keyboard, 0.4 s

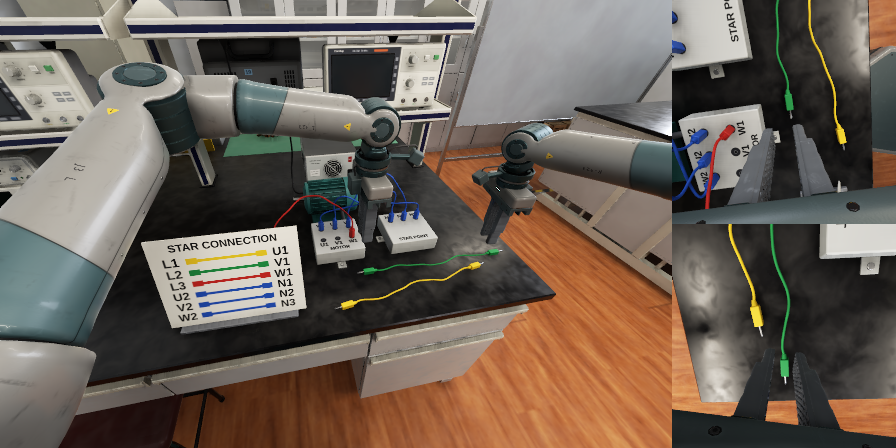R 419 465 500, 9 100 -1, 0 1 100, 23. L 70 405 446, 0 100 -1, 19 -1 -98, 23. Base. Camera 545, 0 65 76, 100 0 0

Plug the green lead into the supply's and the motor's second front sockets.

R> d22 f12 w5 i1 q9 l8 L> d16 f54 s2 k2 q1 j10
